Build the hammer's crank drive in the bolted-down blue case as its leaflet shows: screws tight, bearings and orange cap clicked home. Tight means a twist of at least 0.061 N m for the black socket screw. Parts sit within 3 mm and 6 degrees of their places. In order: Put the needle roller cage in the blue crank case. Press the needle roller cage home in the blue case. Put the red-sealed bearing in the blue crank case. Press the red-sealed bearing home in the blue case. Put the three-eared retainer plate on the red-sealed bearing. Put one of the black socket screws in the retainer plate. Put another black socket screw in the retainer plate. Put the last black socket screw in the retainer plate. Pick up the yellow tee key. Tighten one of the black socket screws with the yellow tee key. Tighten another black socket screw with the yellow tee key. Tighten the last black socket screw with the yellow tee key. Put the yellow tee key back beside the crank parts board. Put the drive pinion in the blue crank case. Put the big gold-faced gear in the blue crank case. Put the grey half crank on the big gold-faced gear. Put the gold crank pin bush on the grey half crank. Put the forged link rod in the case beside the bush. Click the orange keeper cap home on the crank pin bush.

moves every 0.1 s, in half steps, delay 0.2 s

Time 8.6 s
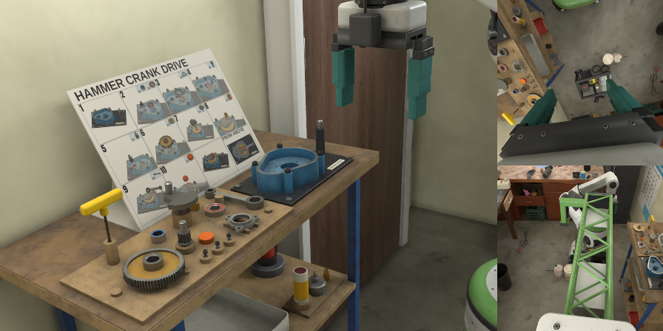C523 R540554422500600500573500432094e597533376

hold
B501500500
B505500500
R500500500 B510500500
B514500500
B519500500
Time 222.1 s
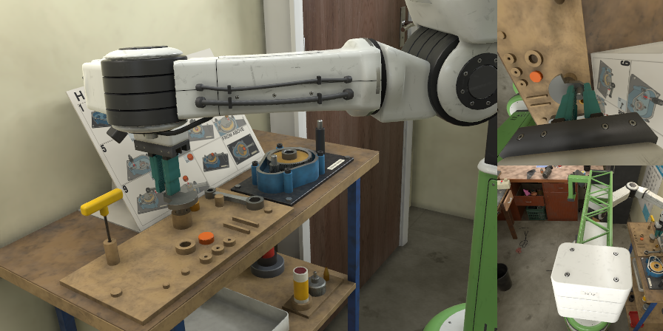C523 R455610489500600500418500557014e469539409

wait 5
R500502500
hold
hold
R500488500
R500472500
R500450500
R502440503500502500500
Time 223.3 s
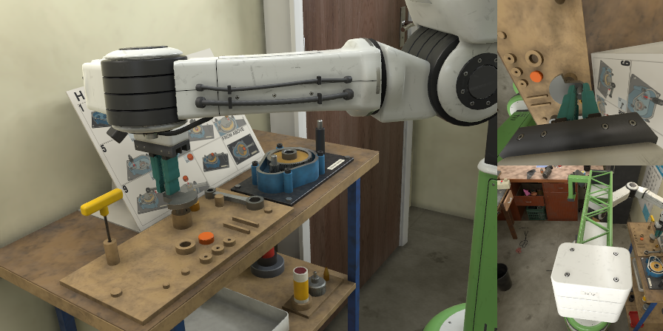C523 R455609489500600500418500557013e469539408

R518438514500516500500e501466509
R536448529500532500500e501468522
R549464541500538500500e500476534
R555480544500540500500e499490543
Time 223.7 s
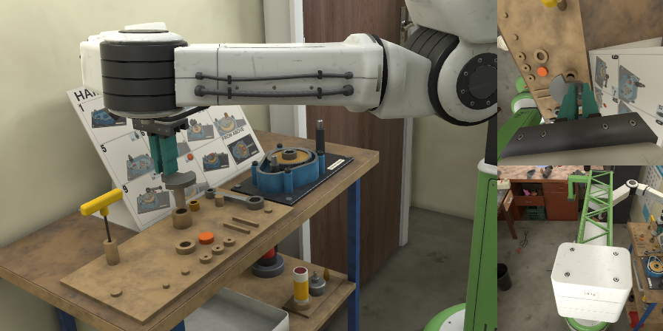C523 R457598490500600500421500561013e470533409

R557488548500540500500e498496546
R558490549499538498500e499498550
R558490549499538498500e500500552
R558490549500538500500e502498550
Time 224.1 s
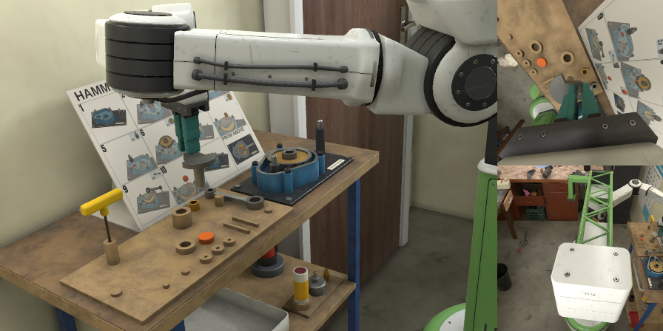C523 R468593499499600500442500581013e470530417

R557492548500540500500e504498549
R558492547499540498500e506498553
R558492547499538498500e508498556
R558490549500538500500e511496559
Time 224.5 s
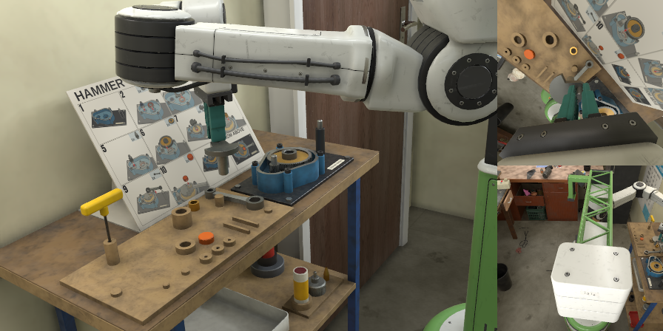C523 R480592510500600500468500595013e470530428

R558490549500538500500e512496558
R557490548500538500500e514498557
R557492548500540500500e517502561
R558492549500540500500e519502560
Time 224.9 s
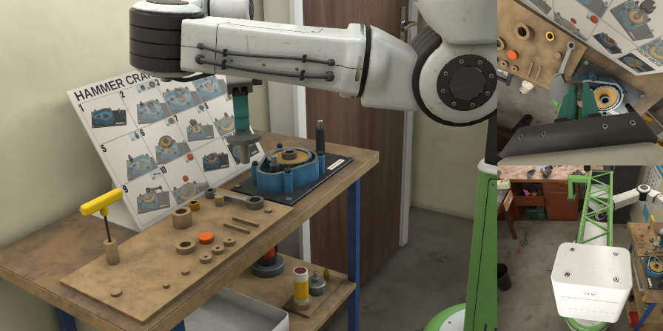C523 R493590520500600500496500600013e472530440

R558490549500538500500e523498562
R558492547500538500500e524496557
R558496547500538500500e527504562
R556502546500538500500e529506560
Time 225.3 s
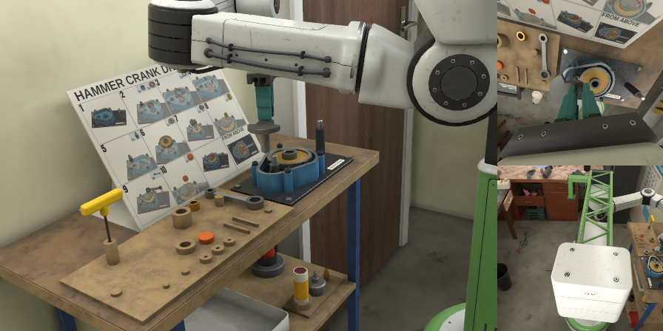C523 R505589531500600500526500597013e477530453

R544512537500534500500e523510545
R530524525500528500500e517516534
R515522514500516500500e508512514
R505514504
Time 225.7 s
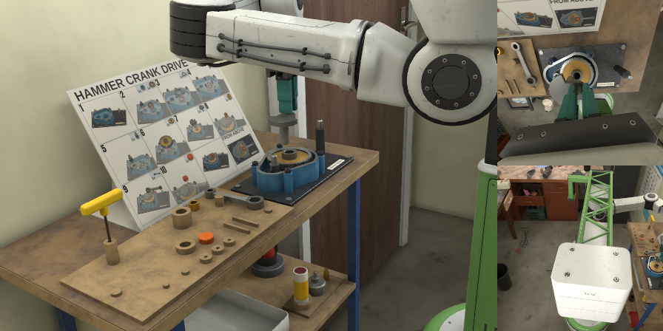C523 R517590540500600500551500586013e482531465

hold
hold
hold
R500500500
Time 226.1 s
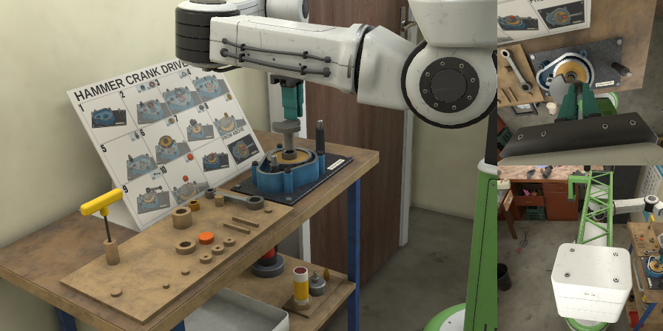C523 R519594542500600500557500582013e483533467

R500504500
R500508500
R500508500
R500508500
R500510500
